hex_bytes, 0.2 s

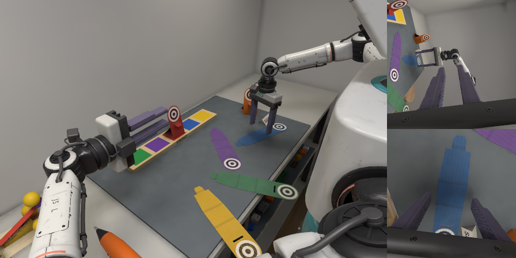R 281 556 896, 0 100 0, -54 0 84, 84. L -84 315 555, 63 -1 77, -1 -100 0, 26. Base. Camera 1412, 0 53 84, 100 1 0

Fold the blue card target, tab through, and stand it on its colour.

7FE80191C800800800585800800800800800800CB5800800800
